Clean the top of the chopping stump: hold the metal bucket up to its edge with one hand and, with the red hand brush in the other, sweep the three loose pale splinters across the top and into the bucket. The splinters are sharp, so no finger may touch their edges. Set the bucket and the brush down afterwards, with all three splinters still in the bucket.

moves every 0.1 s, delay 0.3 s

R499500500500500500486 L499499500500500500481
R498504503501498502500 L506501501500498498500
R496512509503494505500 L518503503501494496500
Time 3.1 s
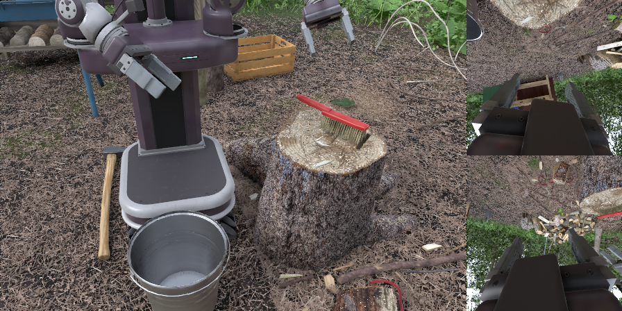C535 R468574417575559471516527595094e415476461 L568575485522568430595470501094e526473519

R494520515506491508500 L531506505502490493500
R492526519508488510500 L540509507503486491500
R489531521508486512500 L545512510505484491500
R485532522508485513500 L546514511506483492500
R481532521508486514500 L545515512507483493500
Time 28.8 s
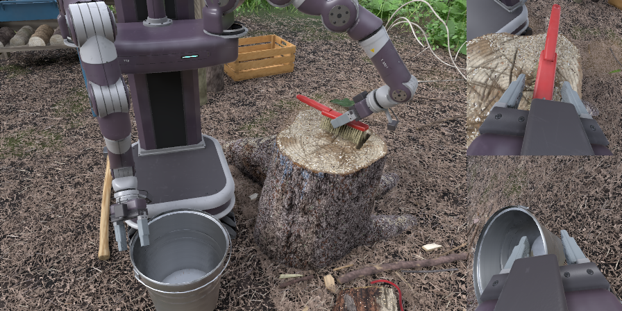C535 R428693420520567428409539512066e425587445 L591637503453571553574500567075e570549488

R487470507 L510471489
R493484504 L504484494
hold
hold
L500499501
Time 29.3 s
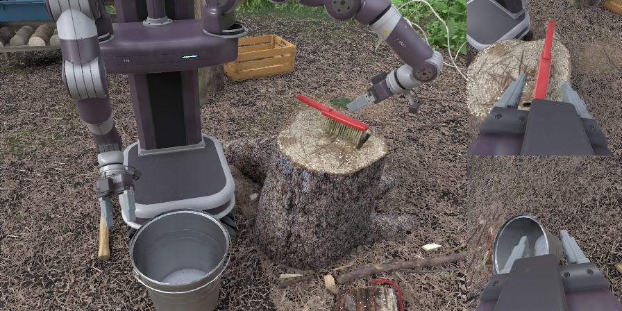C535 R421676425520567428409539512066e417574438 L597620496453571553574500567075e570542485

hold
hold
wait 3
R499500499
hold
hold
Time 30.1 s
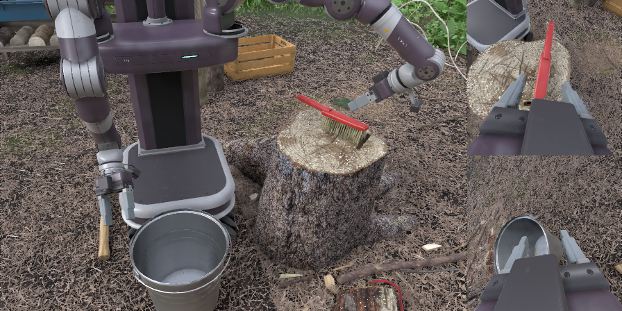C535 R421676425520567428409539512066e417575438 L597620496453571553574500567075e570543485

hold
hold
hold
hold
hold
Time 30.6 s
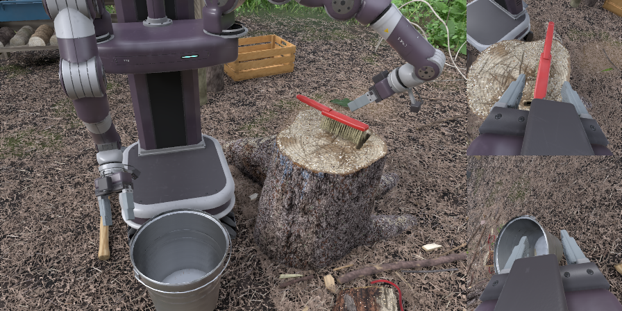C535 R421676425520567428409539512066e417575438 L597620496453571553574500567075e570543485

hold
hold
hold
hold
hold
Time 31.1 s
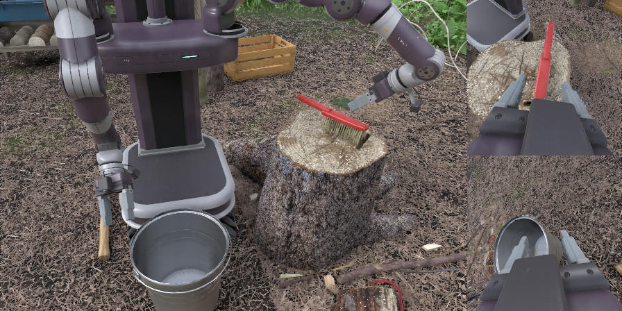C535 R421676425520567428409539512066e417575438 L597620496453571553574500567075e570543485

done
